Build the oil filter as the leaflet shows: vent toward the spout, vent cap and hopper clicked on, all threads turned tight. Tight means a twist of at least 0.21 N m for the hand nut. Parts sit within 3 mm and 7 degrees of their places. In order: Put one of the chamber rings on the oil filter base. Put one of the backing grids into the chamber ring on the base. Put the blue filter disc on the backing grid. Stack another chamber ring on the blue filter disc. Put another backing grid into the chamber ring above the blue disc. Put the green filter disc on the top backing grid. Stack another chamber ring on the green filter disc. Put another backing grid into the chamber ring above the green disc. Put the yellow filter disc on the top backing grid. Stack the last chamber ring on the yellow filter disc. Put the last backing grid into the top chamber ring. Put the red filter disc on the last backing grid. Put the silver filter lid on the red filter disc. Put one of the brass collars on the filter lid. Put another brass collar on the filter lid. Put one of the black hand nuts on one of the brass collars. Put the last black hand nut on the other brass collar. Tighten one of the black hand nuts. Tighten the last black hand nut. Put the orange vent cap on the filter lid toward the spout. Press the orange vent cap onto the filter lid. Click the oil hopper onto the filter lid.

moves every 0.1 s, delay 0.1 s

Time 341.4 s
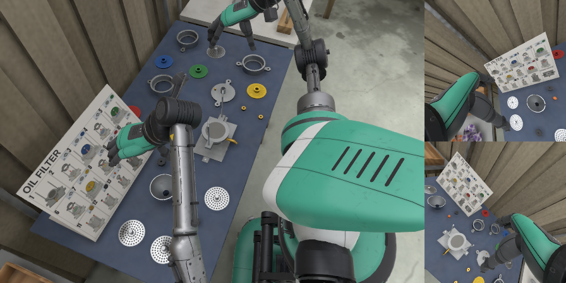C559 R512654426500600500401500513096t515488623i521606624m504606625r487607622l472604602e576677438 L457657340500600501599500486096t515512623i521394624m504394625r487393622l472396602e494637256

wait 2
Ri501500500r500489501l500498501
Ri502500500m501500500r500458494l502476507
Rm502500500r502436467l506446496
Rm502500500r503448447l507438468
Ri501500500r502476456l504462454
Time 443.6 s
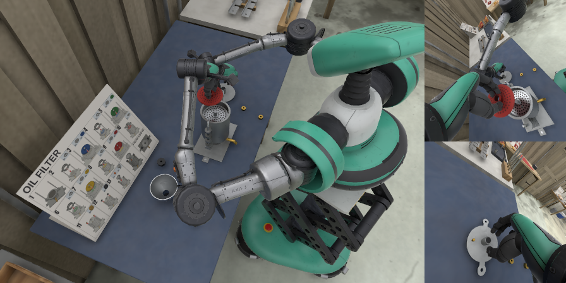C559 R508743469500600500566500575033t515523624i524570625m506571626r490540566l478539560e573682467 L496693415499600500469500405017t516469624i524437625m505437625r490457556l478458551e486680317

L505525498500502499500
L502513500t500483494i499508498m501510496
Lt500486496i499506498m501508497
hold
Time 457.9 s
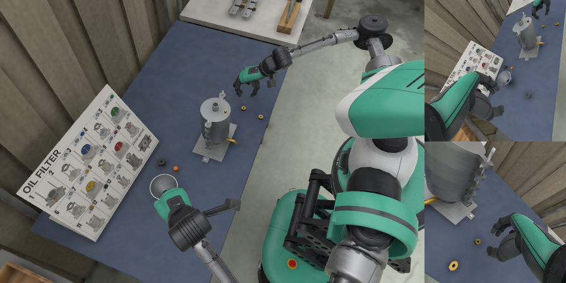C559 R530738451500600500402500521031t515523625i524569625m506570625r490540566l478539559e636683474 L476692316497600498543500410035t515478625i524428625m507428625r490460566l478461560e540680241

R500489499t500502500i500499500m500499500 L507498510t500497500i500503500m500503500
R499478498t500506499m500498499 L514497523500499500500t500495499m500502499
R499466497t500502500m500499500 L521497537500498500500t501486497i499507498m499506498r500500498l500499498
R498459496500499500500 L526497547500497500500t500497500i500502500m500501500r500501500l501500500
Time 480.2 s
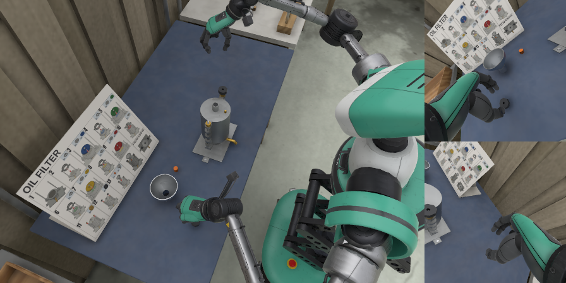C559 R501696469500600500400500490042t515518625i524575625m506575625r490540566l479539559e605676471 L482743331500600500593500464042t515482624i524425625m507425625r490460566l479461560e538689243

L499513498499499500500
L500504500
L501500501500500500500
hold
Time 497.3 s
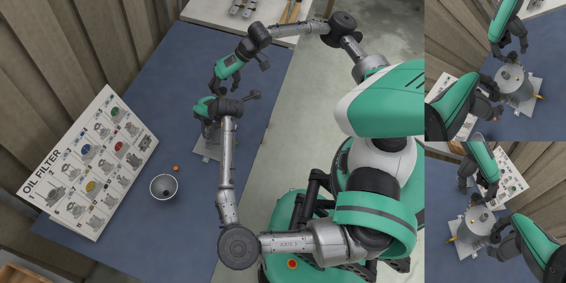C559 R508705428500600499404500472035t516524624i524573625m507576627r490540566l478539559e606678472 L497705396499600500551501414036t515476624i524431625m506420627r490459566l478460559e512685295

R503500519i499496500m499491498 L493499526i499500500m500514497
R489500510i498490499m499493498 L487499518i500495501m500510497
R473501499i497485498m500499499 L488500500i501494501m500500499
R479500488i498489498m500503500 L487500489m500497501
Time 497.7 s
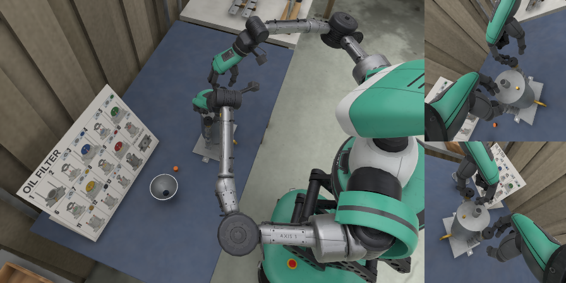C559 R506705433500600499404500472030t516524624i524572626m506566624r490540566l478539559e606679472 L495705403500600499550500413029t515477624i523432625m507434624r490459566l478460559e512685301

R498499484i500499500m501504501e497496499 L485500488
R507499484i501503501 L482500493
R506500483 L482500496t493495499m500499500
R500500482t505503500 L494500486t494492499e500499486
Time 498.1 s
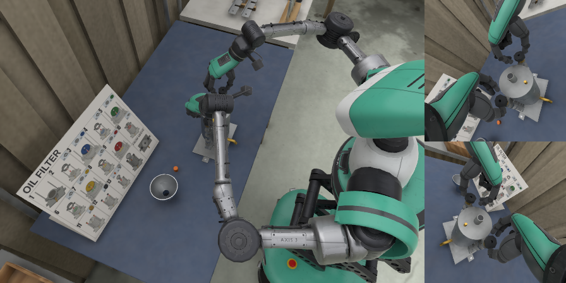C559 R504705428500600500404500472034t511520624i524569625m506570625r490540566l478539559e602678470 L490705399500600500550500413038t517483625i524430625m507430625r490459566l478460559e512685299

R498500481t506505500i500501500 L510500474t496491499e502500472
R512499490t505507499 L516500482t500497500
R528498502t503507499 L514499501t502501500
R522500512t499501500 L516500512i499511499
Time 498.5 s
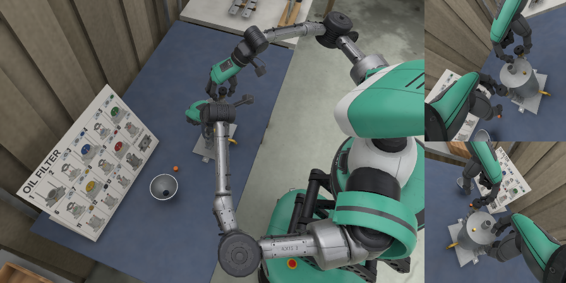C559 R507705422500600500404500472031t517524624i524570625m507570625r490540566l478539559e602677470 L491705392499600501551501414035t513475624i524420626m507430625r490459566l478460559e512685291

R503499515t498499500 L519500512i500513499
R493500517 L520500507i499514499
R495500518m498491498 L520500504i499513498m500507499
R501500518m498490498 L508500514m500511498
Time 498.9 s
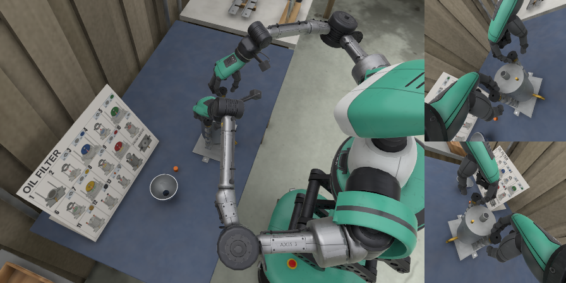C559 R508705428500600499404500472035t516524624i524572626m507576626r490540566l478539559e606678472 L497705397499600500551501414036t515476624i524431625m506420627r490459566l478460559e512685295

R503500519m499491497 L493500526i500499500m500514498
R488501510i498490499m499493498 L486499518i500495501m500510498
R472501499i497486498m500497499 L488500500i500494501m500501500
R480500489i498489498m500503501 L488500489m500497500
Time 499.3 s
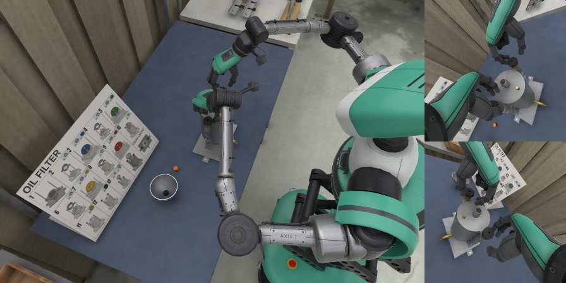C559 R505705433500600499404500472030t515524624i524572626m506566624r490540566l478539559e606679472 L495705403500600499550500413029t515477624i523432625m506434625r490459566l478460559e512685301

R498499485i500499500 L485500488
R507499484i501502501m501504501 L482499493t495499500
R506500483i501504501 L481500496t493495500
R500500481e497495499 L494500486
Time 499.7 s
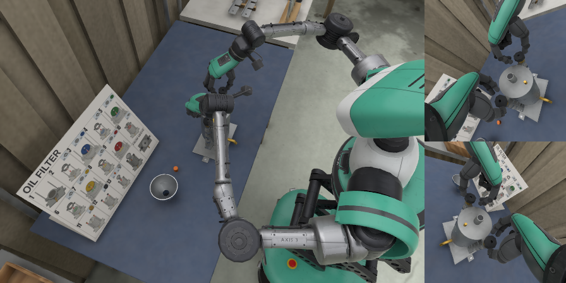C559 R504705428500600500404500472034t511520624i524569625m506570625r490540566l478539559e602679470 L490705399500600500550500413039t518484625i523430625m506430625r490459566l478460559e512685299

R498500481t506505500e493495498 L509501473t495490499e502501472
R512499491t503506500 L515501482t500497499
R528499503t502507500 L514500502t502500500
R521499512t500502500 L516500512i500510499
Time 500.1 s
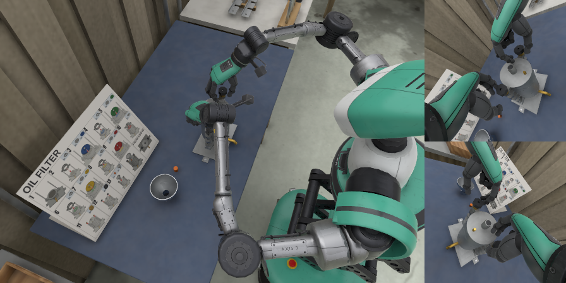C559 R507705422500600500404500472032t516524624i524570625m507571625r490540566l478539559e602678470 L491705392499600501551501414034t513475624i523421626m506430625r490459566l478460559e512685291

R503499514t499499500 L519500512i501511499
R494500516m498493499 L521500507t501501500i501513498
R495500518m498491499 L523500505i500514498
R501499520t499499500m498489498 L512500516i500513498m501509499
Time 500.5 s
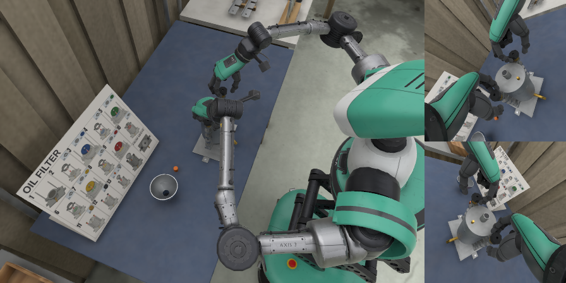C559 R508706428500600500404500472035t516524625i524572626m507575626r490540566l478539559e606678472 L496705396499600500551501414038t515476624i524426626m505420627r490459566l478460559e512685294

R504499519i499496499m499492498 L496500527m502514498
R489500510i498491499 L487499518i500497501m501510498
R472500500i496485498m500497499 L488500499i500494501m500501500
R479500490i497488498m501502501 L487500490i500494501m500498500
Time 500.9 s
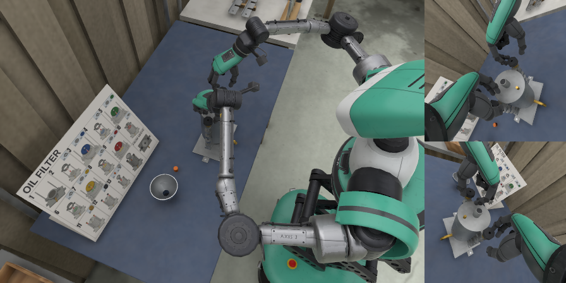C559 R504705432500600499404500472030t515523625i524570625m505566624r490540566l478539559e603679471 L495705402500600499550500413029t516477624i524433625m507433625r490459566l478460559e512685301

R498499486i499499500m501504501 L486500489
R506499490i501502501 L489499492t493499500m500498500
Rt503501500i501504501
Rt504502500 Lt488498500
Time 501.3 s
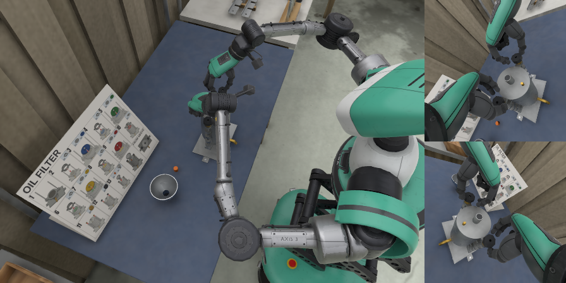C559 R504705429500600500404500472033t513521625i523569625m506570625r490540566l478539559e602679470 L492705400500600500550500413034t524479625i524430625m507430625r490459566l478460559e512685299

L496501499t489495499
R499501499t503504499 L497501501t492494498
R499501492t504506499e497496499 L489501501t494492498
R498501484t504507499 L482501500e499497501
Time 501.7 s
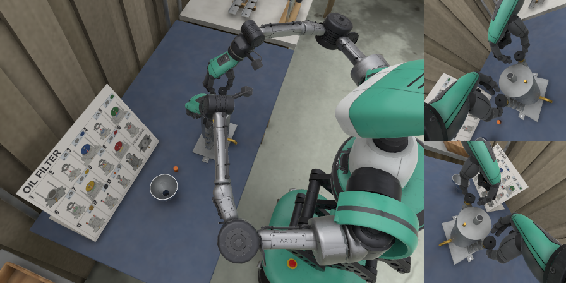C559 R504705428500600500404500472036t513519625i524570625m506570625r490540566l478539559e601679470 L490705399500600500550500414034t510479624i524430625m507430625r490459566l478460559e512685298

R496500480t505509499 L492500486t501494499
R497499479t507512499 L509500472t504499500
R512499486t509516499 L516500481t505502501
R527499500t506516498 L513499500t505503501
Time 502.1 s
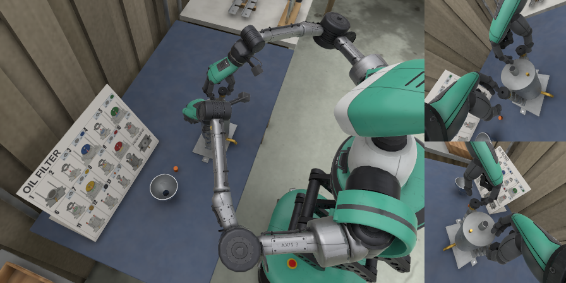C559 R504706422500600500404500472034t516521624i524570625m506570625r490540566l478539559e599678469 L489706393499600500550500414030t511474623i524428626m507430625r490459566l478460559e512686293

R520500513t500502500 L514500512
R502500516t497496501 L519500514i500506499
R494500516t496494501 L524500510
R495499518 L521500506i501509499
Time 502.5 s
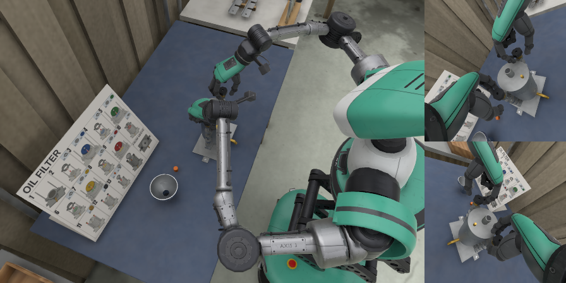C559 R508706426500600500404500472030t517527624i524570625m507573626r490540566l478539559e605679472 L494706396499600500551500414035t515476624i523424626m506428625r490459566l478460559e512686294

R500499517m499496499 L510499515i500509498
R503499516 L494499526i500505499m501509498
R488500508t500499500i499495499m500499500e492497497 L487499517i500499500
R472501498i498491499m500501500 L487501499i500497501m500501500
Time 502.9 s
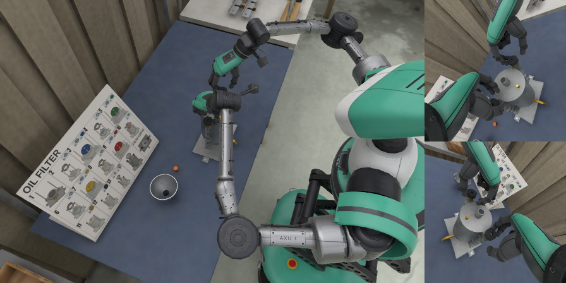C559 R507705432500600500404500472034t515524624i525577626m506569625r490540566l478539559e606679472 L495705403500600500550500413032t516479625i524433624m507430625r490459566l478460559e511685300

R479500489 L486501489
R498500486i500499500 L483501488t495495499
R506499484i501501500 L480500493t490494499
R505500481t506503500 L479500494t489493499m500499500
